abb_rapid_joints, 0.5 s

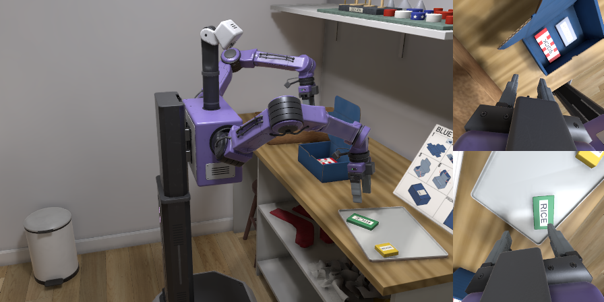R joints 158 47 12 109 -46 -74 100, 490 -376 86, 12 -14 -98, -76 -65 0, 77. L joints 143 38 46 91 -19 -90 18, 537 197 210, 9 -17 -98, -69 -73 6, 42. Torso joints 646. Base. Camera -260 -1583 778, 21 91 -37, 97 -23 -1
T_ROB_R: MoveAbsJ [157.6,47.4,12.5,109.2,-45.9,-74.1,99.7], vmax, fine, tool0;
T_ROB_R: g_MoveTo 77.0;
T_ROB_L: MoveAbsJ [143.0,38.2,46.0,91.2,-19.4,-89.9,18.0], vmax, fine, tool0;
T_ROB_L: g_MoveTo 41.9;
Set_torso [646.0];
Set_base [0.0,0.0,0.0];

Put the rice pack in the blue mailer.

T_ROB_R: MoveAbsJ [161.3,51.8,4.9,107.5,-49.1,-74.3,100.2], vmax, fine, tool0;
T_ROB_L: MoveAbsJ [143.0,38.2,46.0,91.2,-19.5,-89.8,18.0], vmax, fine, tool0;
Set_base [-0.1,0.0,0.0];
